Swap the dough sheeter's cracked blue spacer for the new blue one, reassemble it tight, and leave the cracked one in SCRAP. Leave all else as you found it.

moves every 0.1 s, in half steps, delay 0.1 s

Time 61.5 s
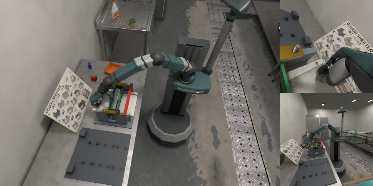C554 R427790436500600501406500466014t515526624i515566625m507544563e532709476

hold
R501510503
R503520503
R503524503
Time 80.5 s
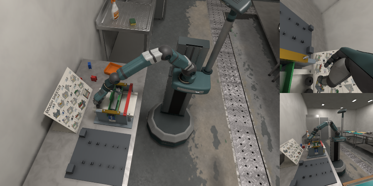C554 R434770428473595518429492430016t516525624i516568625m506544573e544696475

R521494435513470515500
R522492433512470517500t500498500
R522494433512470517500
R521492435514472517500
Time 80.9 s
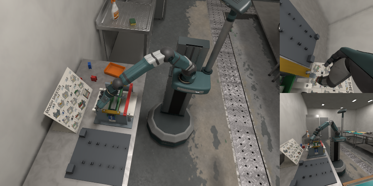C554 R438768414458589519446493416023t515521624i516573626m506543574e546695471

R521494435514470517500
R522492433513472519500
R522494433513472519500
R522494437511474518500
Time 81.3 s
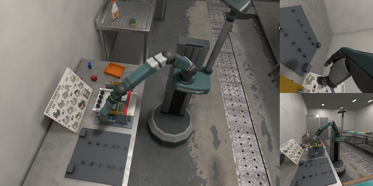C554 R441766401443580517466496406023t515521624i516573626m506543574e549696466

R518494447510478516500
R515494458508482512500
R510496474505490509500
hold
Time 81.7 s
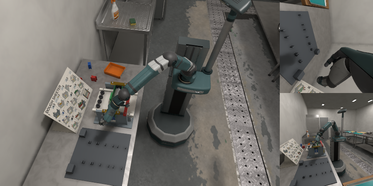C554 R444765391432572514480500402023t515521624i516573626m506543574e550697462

hold
R500500500
hold
R500500500500500500500 B495500501
B483500504
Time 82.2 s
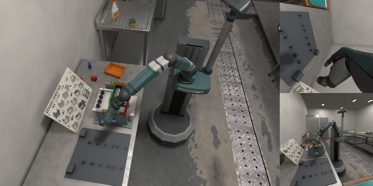C554 R444765390432572513481500402023t515521624i516573626m506543574e550697462

B467500508
B453500511
B445499512
B445499513
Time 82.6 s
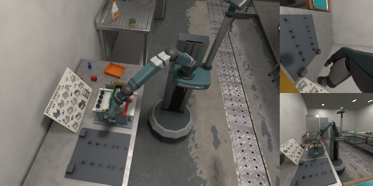C554 R449765399431572512483500401023t515521624i516573626m506543574e553697473

B450499511
B461500507
B477500504
hold
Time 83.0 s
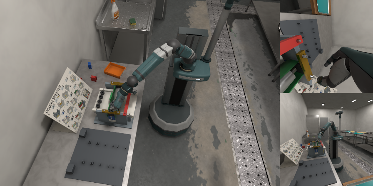C554 R456764417431572510486500401023t515521624i516573626m506543574e558697492

hold
hold
hold
hold
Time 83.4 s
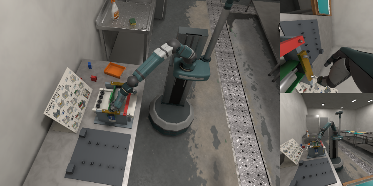C554 R457765416431572509487500401023t515521624i516573626m506543574e559697493

hold
hold
hold
R501512498
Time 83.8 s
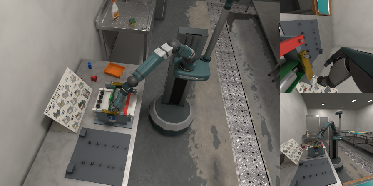C554 R457765416431572510487500401023t515521624i516573626m506543574e559697493

R502524496
R499532497
R498530499
R500520500
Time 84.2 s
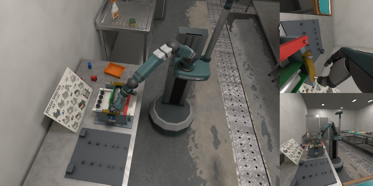C554 R457770416431572509487500401023t515521624i516573626m506543574e558698493

hold
hold
hold
R498514499
R496528500
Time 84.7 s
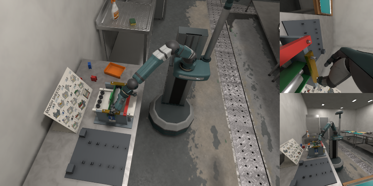C554 R457771416431572509487500401023t515521624i516573626m506543574e557699492

R496536500
R498532499t500505500i500494500
R500526500
R500520500t500505500
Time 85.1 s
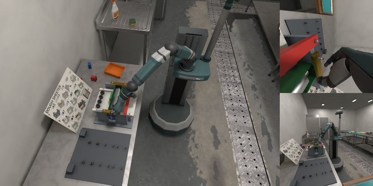C554 R456778416431572510486500401022t515521624i516572626m506543574e556701491

R500512500t500504500i500494500
R500504500t500504500i500494500
Rt500504500i500494500
Rt500504500i500499499
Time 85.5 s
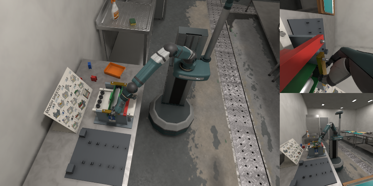C554 R456781416431572510486500401013t515527624i516565626m506543574e555702490

Rt500503499i500495498
Rt500509498i501489497m500500498
Rt501514496i502483495m500500497
Rt501515496
R500496500t501516495i503484495m500500497
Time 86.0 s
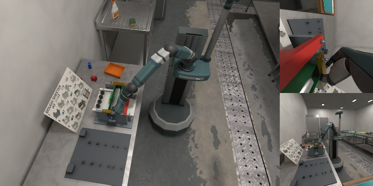C554 R456781416431572510487500401010t515528624i515562625m506544572e555702490

R500478500m500500497
R500458500m500500497
R502450501m500500497
R502456505
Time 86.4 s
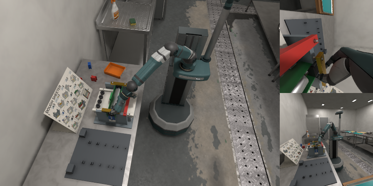C554 R456775415431572510487500401009t516529624i516562626m506544569e556701491

R494466520500504500500m500500497
R488474541500506500500
R480486569500510500500m500500497
R473494590500514500500
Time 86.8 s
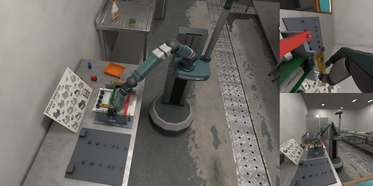C554 R454769421431572512484500401009t516529624i516562626m506544566e557697494

R470498601500516500500
R468498605500518500500m500501498
R469498608500518500500
R469500608501518498500
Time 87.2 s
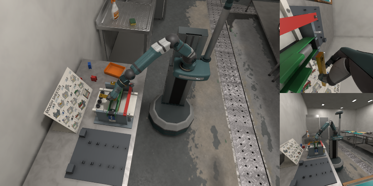C554 R448769442433572519472500404010t516529624i516562626m506544563e557693502

R467498607500518500500
R467498607500518500500
R469498608502518501500
R468498609502518501500
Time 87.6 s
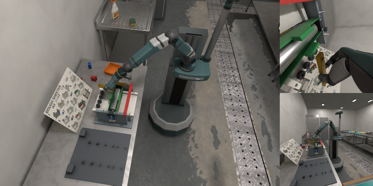C554 R442769464436572527460500408010t516529624i516562626m506545563e557690509

R468500609500518500500
R467500607500518500500
R467502607500518500500
R469508608500518500500
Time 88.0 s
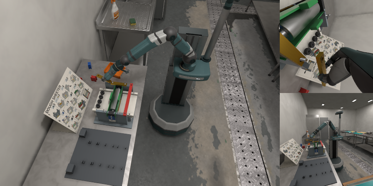C554 R436770484440572534450500413010t516529624i516562626m506545563e555690516

R469520606500518500500
R470530601502516501500
R471542595502516501500
R473556590500514500500
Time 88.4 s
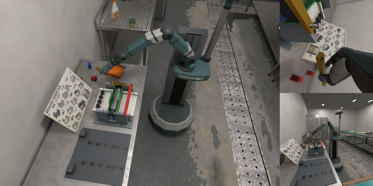C554 R429775508445572543439500421010t516529624i516562626m506545563e551692522

R479570579500512500500
R480582569500510500500
R486592553500508500500
R489598542500506500500
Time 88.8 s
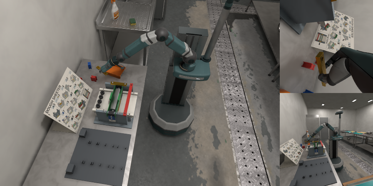C554 R425788522449572547432500426010t516529624i516562626m506545563e543699527

R493600526500504500500
R495596518
R500578509
R501556503
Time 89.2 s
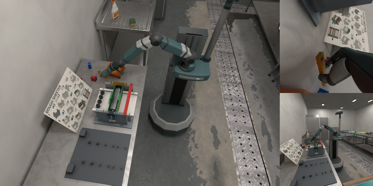C554 R423812529451572549430500429010t516529624i516562626m506545563e534711529

R502526501
R503508499500500500500
hold
hold
R500498500
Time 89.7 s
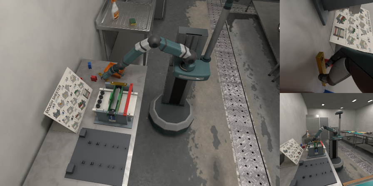C554 R423817529451572549430500429010t516529624i516562626m506545563e531716529

hold
R500504500
R499514502t502515496
R499522502
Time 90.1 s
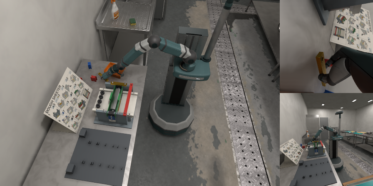C554 R423818529451572549430500429010t516529624i516562626m506545563e531716529

R499520502
R500512500
hold
hold
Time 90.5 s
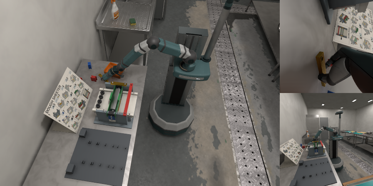C554 R422821530451572549430500429010t516529624i516562626m506545563e529719529

hold
R500502500t501508498i501492498
Rt501500500i501500500
Rt500498500i500502500
Rt500496500i500504500
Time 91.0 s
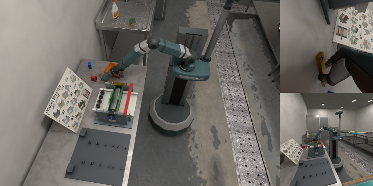C554 R422821530451572549430500429012t516528624i516563626m506545563e529719529

Rt500491500i500511500m500499503
Rt499490500i499512500m500499507
Rt499491500i499512499m500499509
Rt499496500i499508499m500499507
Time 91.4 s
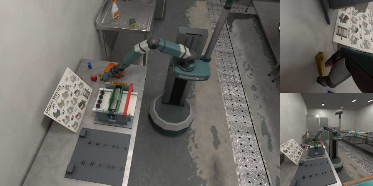C554 R422822530451572549430500429024t516519624i516573626m506544567e529719529

Rt499500500m500500505
Rt500503500i499500500m500500503
Rt501509499i501495500
Rt501514498i501488499m500500497
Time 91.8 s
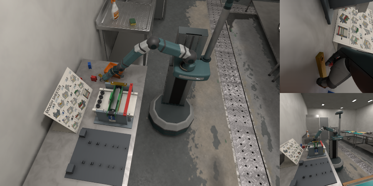C554 R422822530451572549430500429028t515518624i515578625m506543574e529719529

Rt502517497i502485498
Rt501513497i501486498
R501488498t500505500i500496500m500500497
R501464498t499496501i499504501m500500497
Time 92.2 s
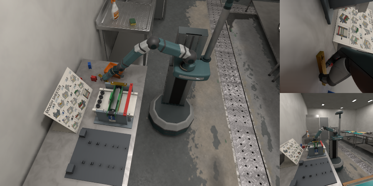C554 R422822530451572549430500429009t516531623i516566624m507543570e529719529

R501434494t499494501i499506501
R505410487500498500500t499491501m500500501
R508402477500496500500t500492501i500504501m500500506
R511400465500494500500
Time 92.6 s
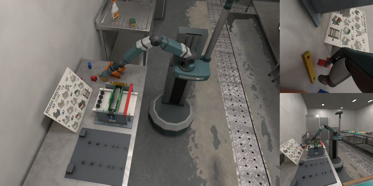C554 R423810528451572548430500428017t515526624i515571625m507543568e534711529

R516406452500492500500t500496500i500502500
R518416439500490500500t500498500
R523428426500488500500
R526440416500486500500
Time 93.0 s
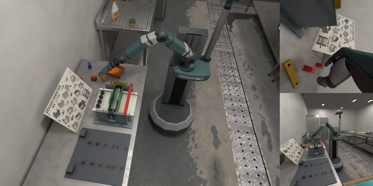C554 R426788516447572545435500424024t515520624i515573625m507543574e542700526

R528454408500486500500
R529464402500484500500
R529474400500484500500
R531480397500484500500
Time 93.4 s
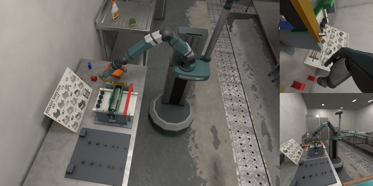C554 R432779497442572539444500417024t515519624i515574625m507543574e549694520

R531484397501482498500
R531484397501482498500
R531482397498484499500
R532482395498484499500
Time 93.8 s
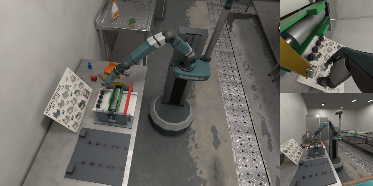C554 R438775476438572532455501411024t515519624i515574625m507543574e553692514

R532484395500482500500
R532484395500482500500
R532484395500482500500
R532482395499484502500
